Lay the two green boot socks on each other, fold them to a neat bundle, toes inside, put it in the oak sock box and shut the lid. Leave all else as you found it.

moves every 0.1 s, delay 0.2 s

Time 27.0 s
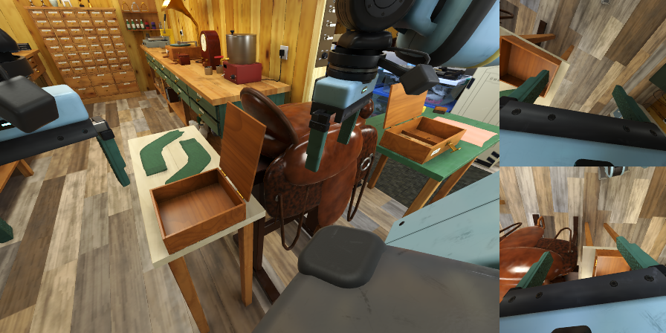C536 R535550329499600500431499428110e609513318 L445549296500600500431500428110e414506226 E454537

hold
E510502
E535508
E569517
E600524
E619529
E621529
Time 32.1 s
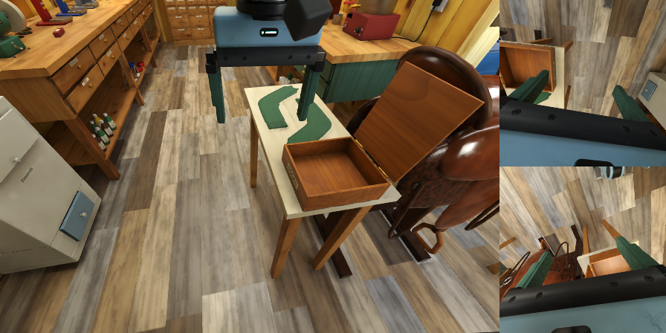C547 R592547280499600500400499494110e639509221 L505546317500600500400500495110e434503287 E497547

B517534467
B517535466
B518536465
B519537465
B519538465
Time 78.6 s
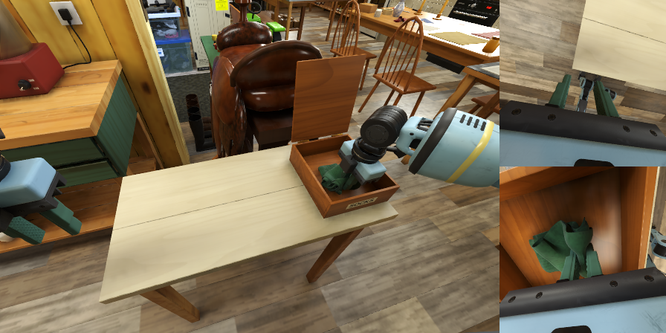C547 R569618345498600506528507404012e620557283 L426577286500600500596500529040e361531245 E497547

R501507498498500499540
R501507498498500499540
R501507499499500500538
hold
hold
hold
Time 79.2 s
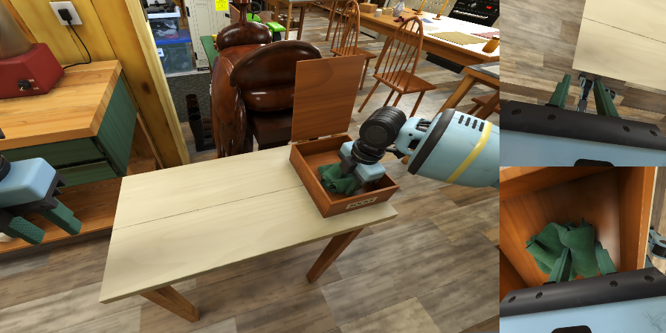C547 R569619344498600505528506404046e620557283 L426577286500600500596500529040e361531245 E497547

R501503500
R501502498
R502501497
R502501495
R502496495499501500500
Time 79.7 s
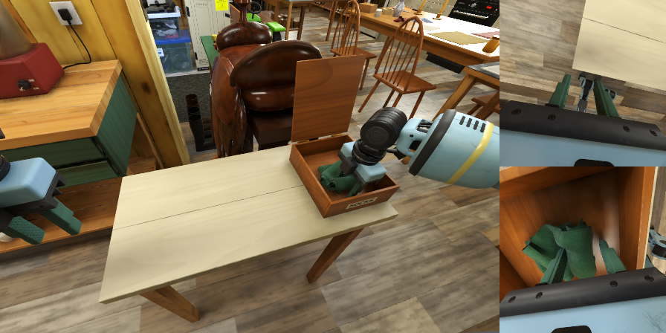C547 R569619344498600506528506404056e620557282 L426577286500600500596500529040e361531245 E497547

R502486496498501499500
R501474499497500499500e500487503
R499463501497500499500e498481506
R497455505
R493451511501500500500
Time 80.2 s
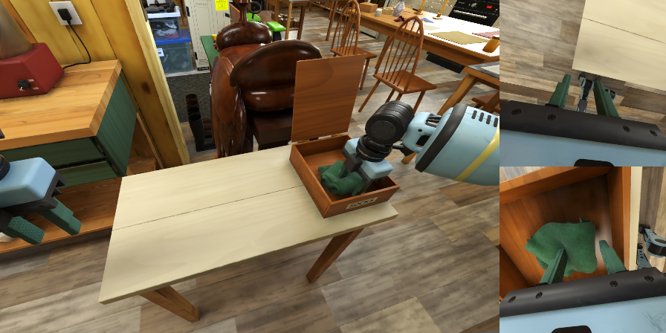C547 R570613341499600503528504404056e621554282 L426577286500600500596500529040e361531245 E497547

R490450516503500501500
R488451520504500501500
R488455520504500501500
R490465516504500501500
R493476511503500501500e493487504
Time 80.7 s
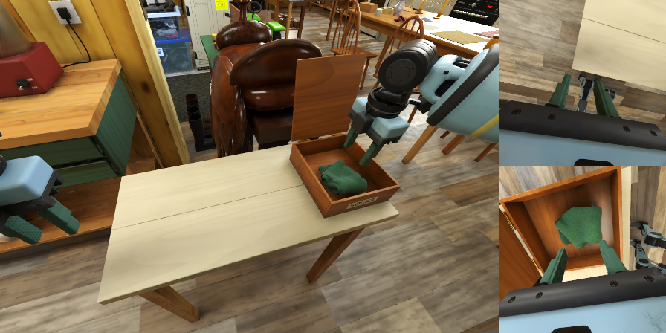C547 R566587347499600506528506404056e616544287 L426576286500600500596500529040e361531245 E497547

R497489505
hold
R500502500
hold
R498495503501500500494
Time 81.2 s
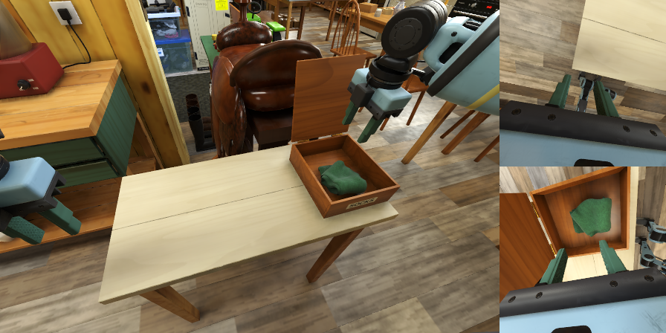C547 R563576352497599510528510404056e613539289 L426577286500600500596500529040e361531245 E497547

R495483509503500501500
R490469515505501502500
R485457521507501502500
R482451526509500502500
R481450529510500502500
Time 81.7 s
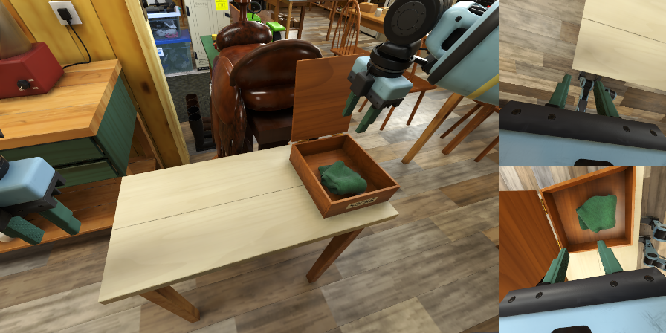C547 R560569356496599514527515405050e610536291 L426577286500600500596500529040e361531245 E497547

R482456533510500503500e472475509
R483467539512500504500e473483509
R485481543513501503500e474493509
R486495543513500503500e478499508
R489509538511500503500
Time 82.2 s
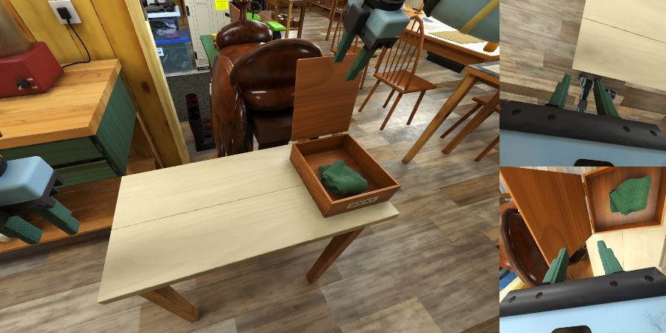C547 R551545372491594532526533409050e596525297 L426576286500600500596500529040e361531245 E497547

R493519528
R496524518
R497528514501500500500
R500524507502500500500
R507512492505500501500
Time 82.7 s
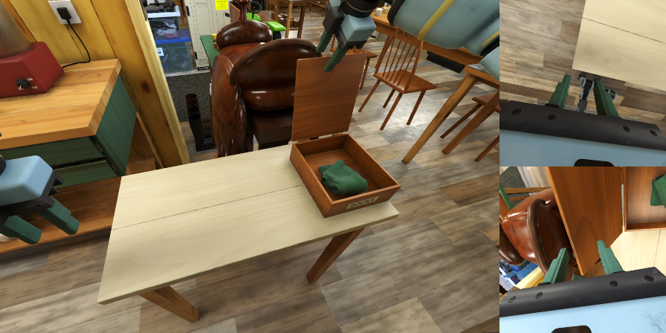C547 R545549389487589545524546415050e586527301 L426576286500600500596500529040e361531245 E497547

R514501478508500502500
R520499470509500503500
R523501466510500503500e556511471
R526503464512500503500e556511464 Le500500500
R529507461512500504500
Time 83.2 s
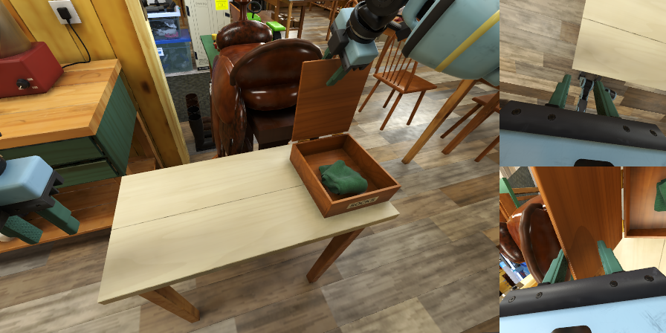C547 R551554382485582555522558421050e608535292 L426576286500600500596500529040e361531245 E497547

R531509460511500504500
R533517461509500503500
R532519463508500502500
R531524466506500502500
R530528468505500501500
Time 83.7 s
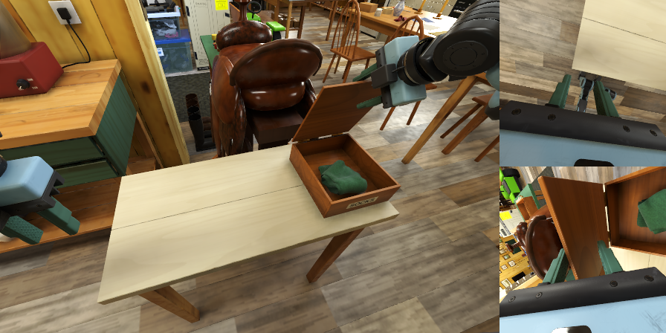C547 R565559364481569570518573434050e629542273 L426576286500600500596500529040e361531245 E497547

R528532471504499501500
R525536473503499501500
R521538476502500501500
R515538477
R510536480501500500500
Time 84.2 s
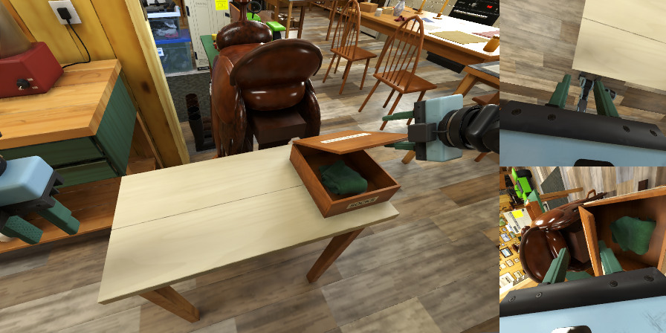C547 R581575347479561576516579441050e643546247 L426576286500600500596500529040e361531245 E497547

R506532482
R504526484
R503521485
R503515486
R504509485498500499500
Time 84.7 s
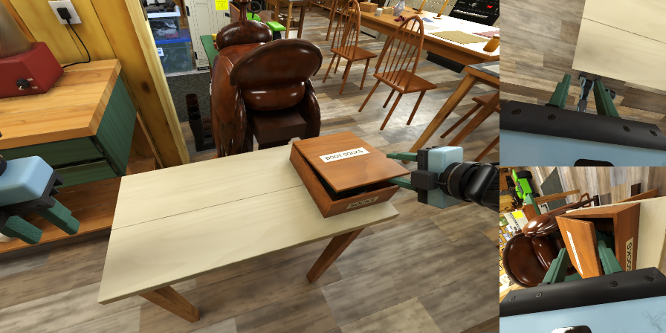C547 R586593337479560577516580442050e646547236 L426576286500600500596500529040e361531245 E497547

R506496484491500498500
R506484486485500496500
R502475496480500494500
R498470506476500493500
R496470510477500494500e491502548
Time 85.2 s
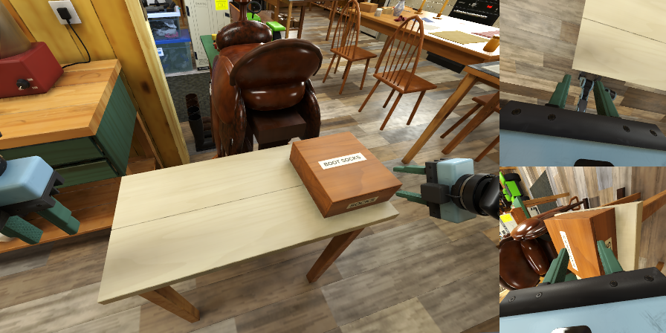C547 R589593329482571568519570431050e646545233 L426576286500600500596500529040e361531245 E497547

R496474509481500495500e490497542
R498483506488500497500
R499493502
hold
hold
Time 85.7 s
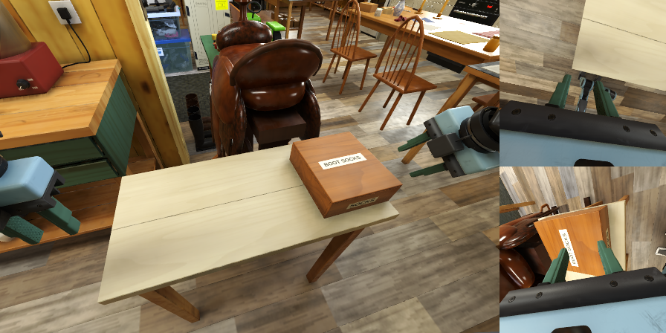C547 R588581332488590542524543413050e642545250 L426577286500600500596500529040e361531245 E497547

hold
hold
hold
hold
hold
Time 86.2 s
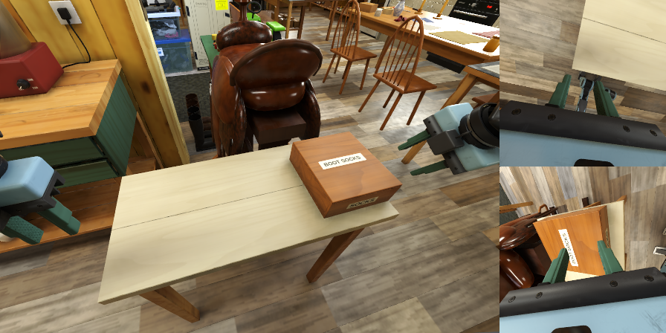C547 R587581332488590541524543413050e642545251 L426577286500600500596500529040e361531245 E497547

hold
hold
hold
hold
hold
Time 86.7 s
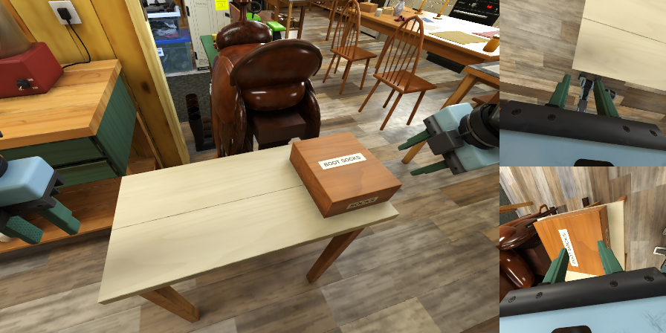C547 R587581332488590541524543413050e642545251 L426577286500600500596500529040e361531245 E497547

done
